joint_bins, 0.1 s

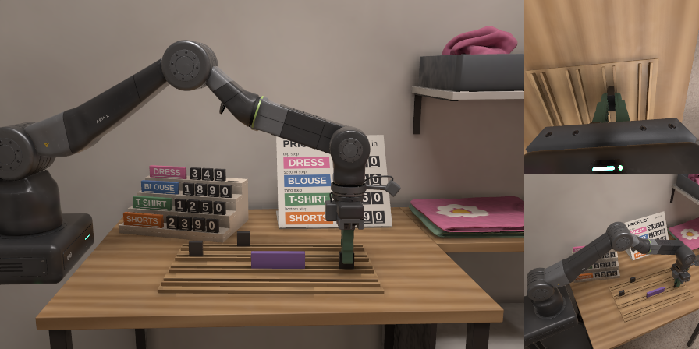R joints 8 72 36 0 72 -4, 767 -162 843, 0 0 -100, -6 -100 0, 11. Torso joints 465. Base. Camera 572 -1167 1225, 2 98 -20, 100 -3 -1

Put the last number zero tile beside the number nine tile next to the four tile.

128 128 128 128 128 128 0 128 128 128 128
